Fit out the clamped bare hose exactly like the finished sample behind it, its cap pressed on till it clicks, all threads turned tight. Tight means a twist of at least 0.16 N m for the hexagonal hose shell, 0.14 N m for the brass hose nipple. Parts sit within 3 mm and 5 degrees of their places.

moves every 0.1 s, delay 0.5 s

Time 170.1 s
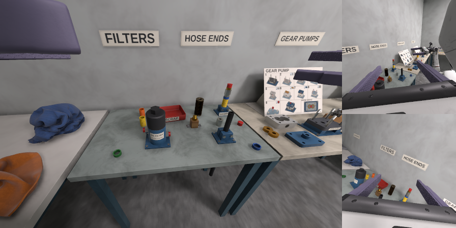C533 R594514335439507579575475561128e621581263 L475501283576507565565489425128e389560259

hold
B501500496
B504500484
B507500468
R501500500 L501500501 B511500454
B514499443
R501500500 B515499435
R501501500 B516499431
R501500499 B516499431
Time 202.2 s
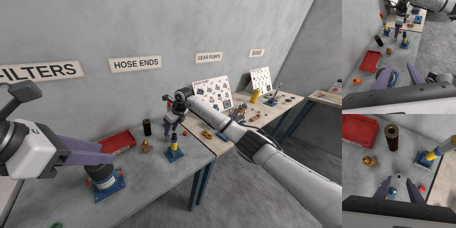C532 R499611377478595520568501573053e565567312 L454566305533579551584500445057e374551240

hold
R499504501499503500500
R498509501499506499500
R496516502498508498500
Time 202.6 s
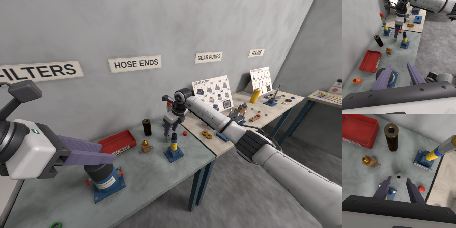C532 R499611377478595521568500573053e565567312 L454566305533579551584500445057e374551240

R496521503498509498500
R495525505499507498500
R496526505
R497519504500500500500
R498512502
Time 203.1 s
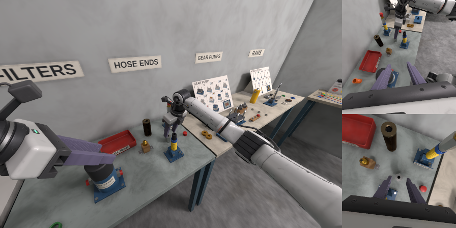C532 R499614378480596521572500569053e563567312 L454567305533579551584500445057e374551240

hold
R500502500
hold
R500500500500500500460
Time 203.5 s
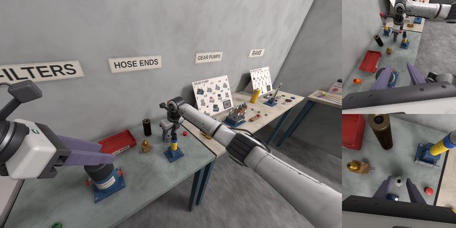C532 R497625380484597520578500563053e558569311 L454567305533579551584500445057e374551240

R500500500500500500460
R500500500500500500460
hold
hold
R500500500500500500462
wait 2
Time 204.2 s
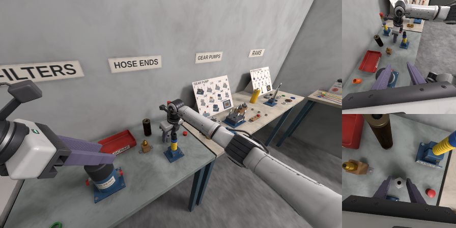C532 R496627380484597520577500563053e557569311 L454566305533579551584500445057e374551240

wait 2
R500493500
R500484499
R499471495500501500500e503494502
R499462489500502500500e505494502
R500457485500503500500
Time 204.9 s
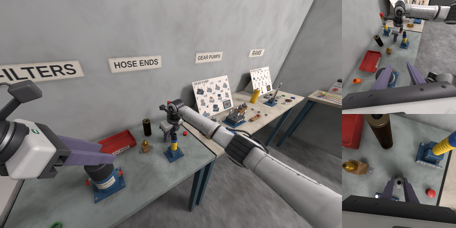C532 R496627380484597520577500563030e557569311 L454567305533579551584500445057e374551240

R501457482499504500500
R501457480499505500500
R501458480500505500500
R501461482500504500500e505483505
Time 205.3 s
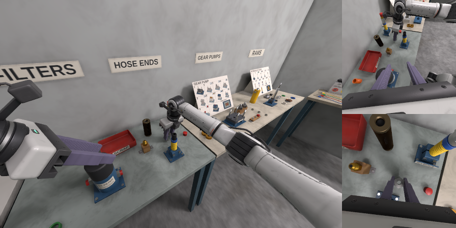C532 R496620379484597520578500563030e558568311 L454567305533579551584500445057e374551240

R501466485499504500500e506477506
R500476489499503500500e505480505
R500486494e503487503
R500494498500501500500e500493502
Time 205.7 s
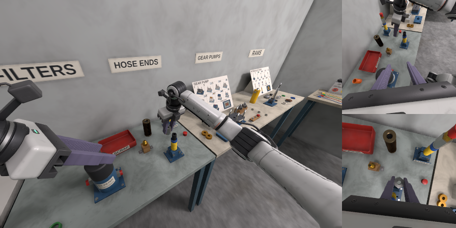C532 R496599370485596522582500557030e561563313 L454567305534579551583500445057e374551240

hold
R500500500
hold
hold
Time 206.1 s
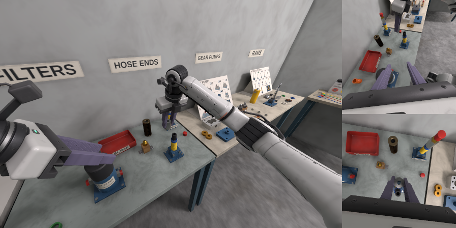C532 R497587365486597522585500553030e564555315 L454567305533579551584500445057e374551240

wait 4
R505500495e509497500
R510501489e518495500
R514501484e525496498
R515502482e526496497
R512502485e518495498
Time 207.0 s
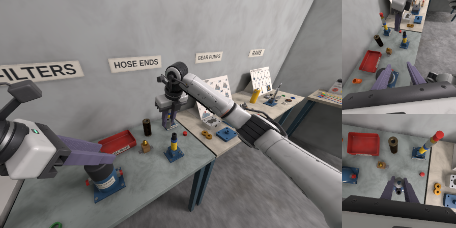C532 R497586364486597522585500553030e564554315 L454566305533579551584500445057e374551240

R507503491e513497498
R504504496e507497499
R502505498e506497499
R501506499
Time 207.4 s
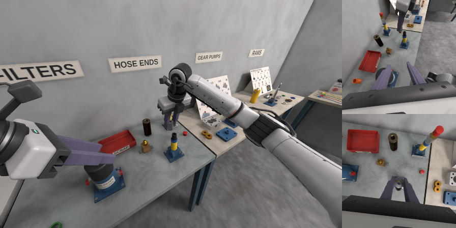C532 R500586360486596523585500553030e571553315 L454566305534579551583500445057e374551240

R500508499
R500509500
R500509500
R500508500
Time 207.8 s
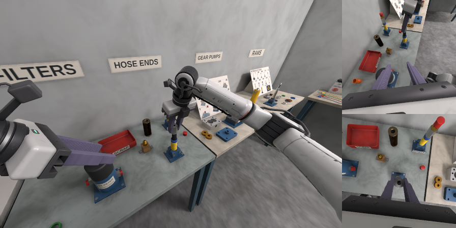C532 R504588356486596522585500553030e577552314 L454566305534579551584500445057e374551240

R500507500
hold
hold
R499502500500500500515
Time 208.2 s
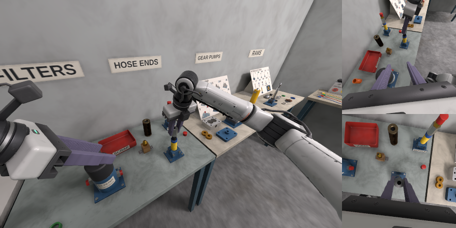C532 R504591355486597522585500553030e579553313 L454567305533579551584500445057e374551240

hold
hold
hold
hold
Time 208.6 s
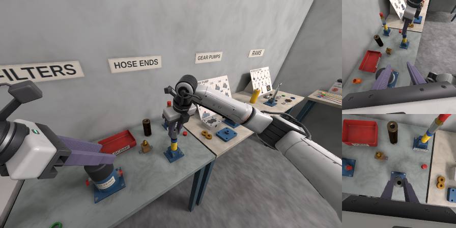C532 R504594355486597522585500553030e579554313 L454567305533579551584500445057e374551240

hold
R501499500500499500500
R501499500499497499500
R500499500497495498500
R500499499495491496500
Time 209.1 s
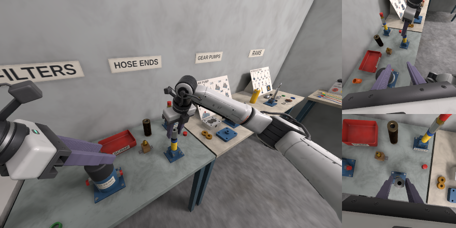C532 R504595355486597522585500553045e579554313 L454567305533579551584500445057e374551240

R500498499494487494500
R500497499494485493500
R501498498493484493500e484486505
R501497498493485494500e487483504
R501497499494487494500e488480503
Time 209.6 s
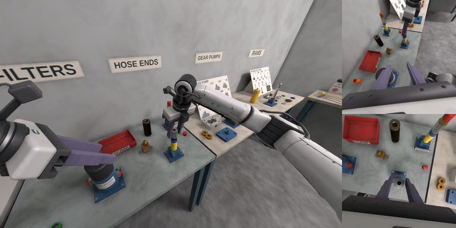C532 R504594355487598518582500558045e578553313 L454567305533579551584500445057e374551240

R501498499496491496500
R501499500498491498500e496491501
R500500500499476499500
R500499500500459499500
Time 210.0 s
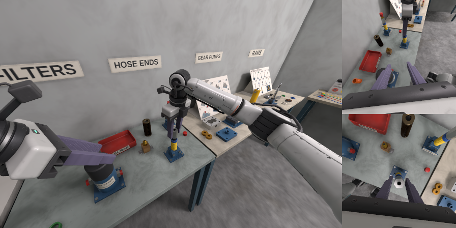C532 R505593355495600506566499575045e572549315 L454567305533579551584500445057e374551240

R500500500500451500500
R500500500500449500500
R500500500500449500500
R499500500500449500500
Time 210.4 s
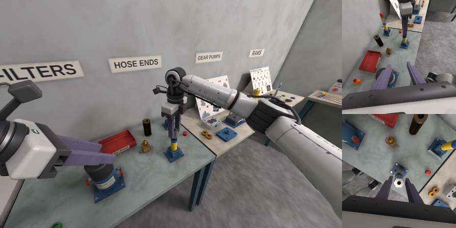C532 R505592355500600500551500586045e568542316 L454567305533579551584500445057e374551240

R500500500500449500500
R500500500500449500500
R500500500500449500500
R500500500500449500500
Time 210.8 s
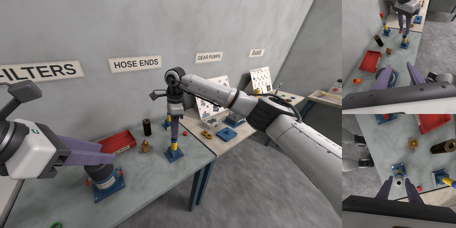C532 R505592354500600500479500598045e568541316 L454566305533579551584500445057e374551240

R500500500500449500500
R500500500500449500500
R500500500500449500500
R501500500500453500500
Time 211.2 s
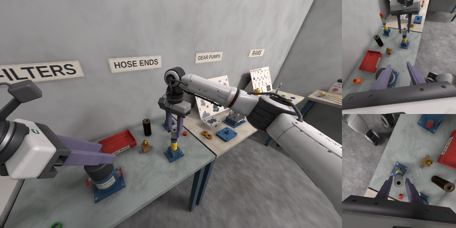C532 R505592354500600500417500555045e568540316 L454566305533579551584500445057e374551240

R501500500500471500500
R500500501500490500500
hold
R500500500
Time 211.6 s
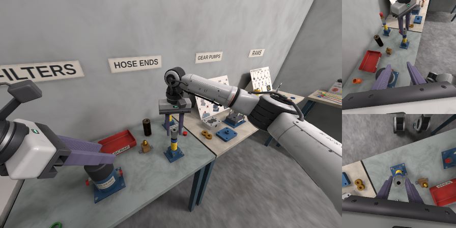C532 R505592354500600500402500481045e568539316 L454566305533579551584500445057e374551240

hold
hold
hold
R500500499
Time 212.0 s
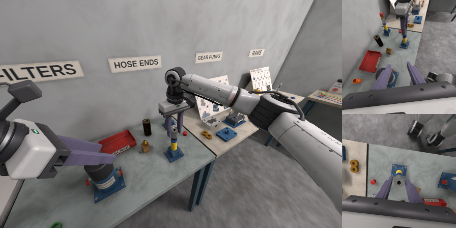C532 R505592355500600500415500447045e568539316 L454566305533579551584500445057e374551240

R501500499500500500460
R501500499500500500460
R500500500500500500460
R500500500500500500466
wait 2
R500500500500503500500
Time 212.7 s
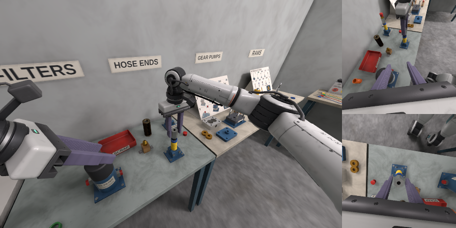C532 R505592354500600500415500448045e569539316 L454566305533579551584500445057e374551240

R500500500500522500500
R500500500500542500500
R500500500500551500500
R500500500500553500500
R500500500500553500500
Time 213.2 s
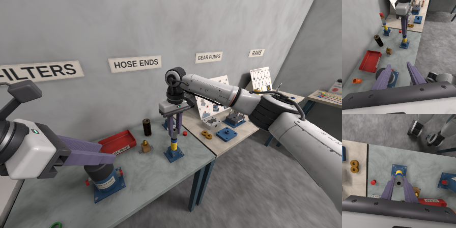C532 R505592354500600500415500448030e569539316 L454566305533579551584500445057e374551240

R501500500500553500500
R501500500500553500500
R501500500500552500500
R501500500500552500500
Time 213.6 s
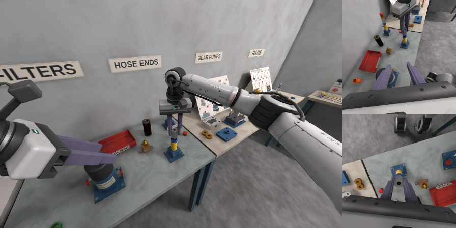C532 R505592354500600500400500498030e569539316 L454566305533579551584500445057e374551240

R501500500500553500500
R502500500500553500500
R502500499500553500500
R502500499500553500500
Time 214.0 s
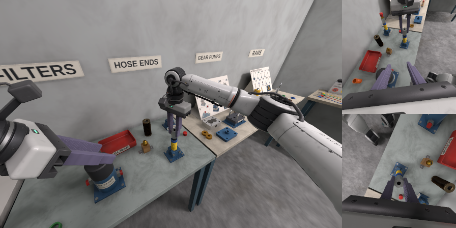C532 R505592354500600500429500570030e568540316 L454566305534579551584500445057e374551240

R502500499500553500500
R501500499500553500500
R501500498500552500500e502498500
R501500498500552500500
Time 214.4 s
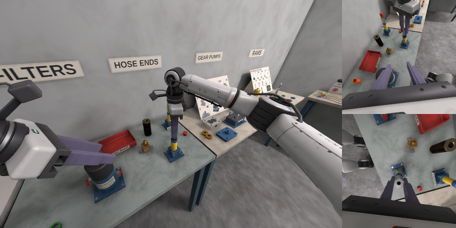C532 R505593354500600500501500600030e568541316 L454566305534579551584500445057e374551240

R501500498500553500500
R501500498500553500500
R501500498500552500500
R500500498500552500500
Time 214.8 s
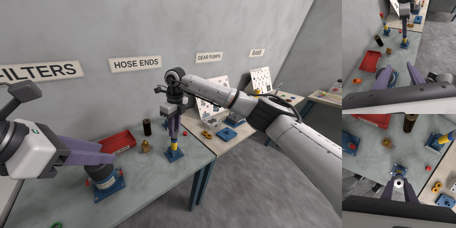C532 R505593354500600500573500568030e568541316 L454566305534579551584500445057e374551240

R500500498500552500500
R500500498500553500500
R500500498500553500500
R500500498500552500500
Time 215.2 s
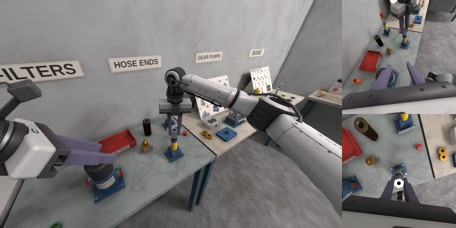C532 R505592355500600500600500495030e568541316 L454566305533579551584500445057e374551240

R499500498500549500500
R499500499500530500500
R499500499500510500500
hold
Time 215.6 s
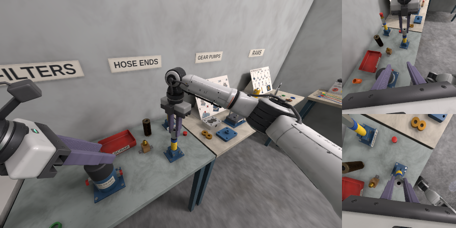C532 R505593354500600500566500425030e568542316 L454566305533579551584500445057e374551240

hold
R499500499500500500515
hold
hold
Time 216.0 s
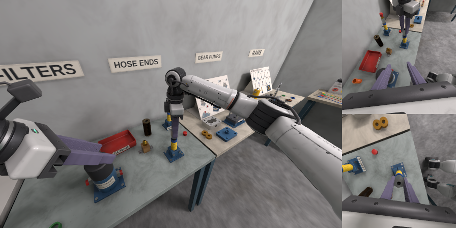C532 R505593354500600500505500400030e568543316 L454566305533579551584500445057e374551240

hold
hold
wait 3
R500500500500496500500
R500500500500477500500
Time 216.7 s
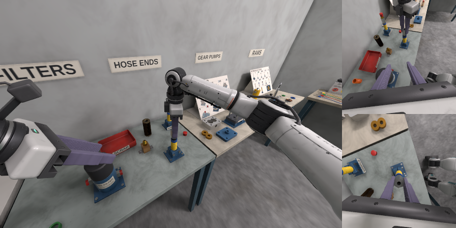C532 R505593354500600500504500400030e568543316 L454566305533579551584500445057e374551240

R500500500500457500500
R501500500500449500500
R500500500500448500500
R500500500500447500500
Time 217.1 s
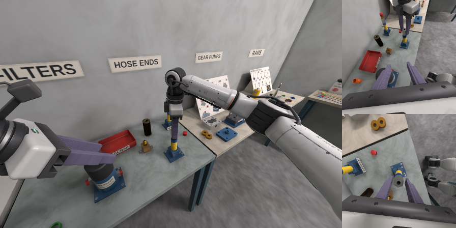C532 R505593354500600500505500400045e568543316 L454566305533579551584500445057e374551241

R500500500500447500500
R500500501500447500500
R500500501500447500500
R500500500500447500500
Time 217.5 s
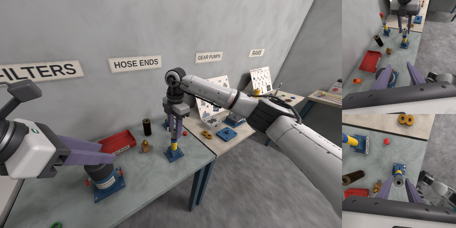C532 R505593354500600500563500422045e568542316 L454566305533579551584500445057e374551241

R500500499500447500500
R500500500500448501500
R500500500500448501500
R500500500500447500500
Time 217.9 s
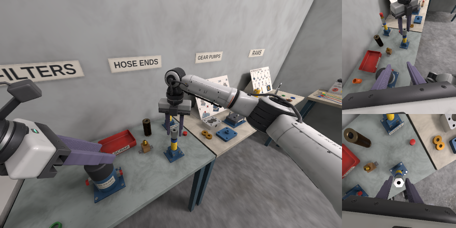C532 R505593354500600500600500502045e568541316 L454566305533579551584500445057e374551241

R500500500500447500500
R500500500500447500500
R500500500500447500500
R500500500500447500500
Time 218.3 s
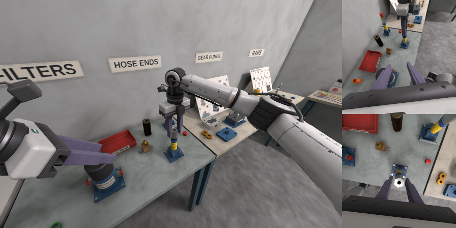C532 R505593354500600500575500566045e568540316 L454566305533579551584500445057e374551241

R500500500500447500500
R500500500500448500500
R500500500500448500500
R500500500500447500500
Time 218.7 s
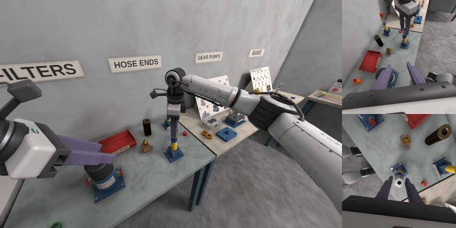C532 R505593354500600500504500600045e569540316 L454566305533579551584500445057e374551241

R500500500500447500500
R500500500500447500500
R501500500500447500500
R501500500500447500500
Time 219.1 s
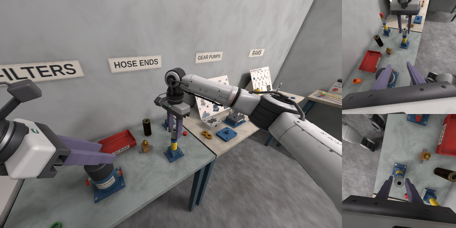C532 R505593354500600500431500572045e569539316 L454566305533579551584500445057e374551241

R500500500500451500500
R499500500500470499500
R499500500500490499500
hold
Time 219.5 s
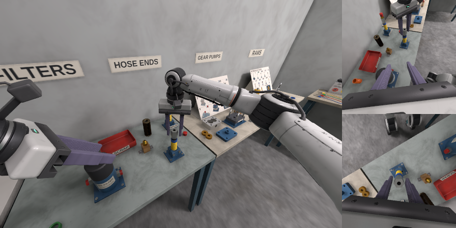C532 R505593354500600500400500500045e569539316 L454566305533579551584500445057e374551241

R501500500500500500460
R501500500500500500460
R500500500500500500460
hold
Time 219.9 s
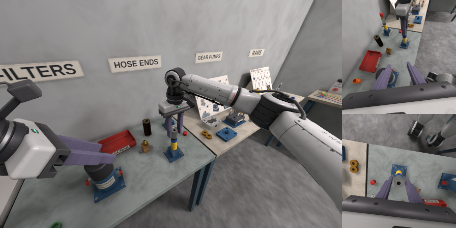C532 R505593354500600500416500446045e569538316 L454566305533579551584500445057e374551241

R500500500500500500470
hold
R500500500500504500500
R500500500500523500500
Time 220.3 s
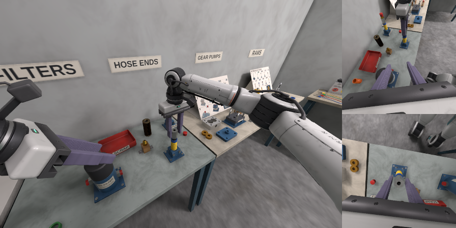C532 R505593354500600500416500446041e569538316 L454566305533579551584500445057e374551241

R500500500500542500500
R500500500500551500500
R500500500500553500500
R500500500500553500500
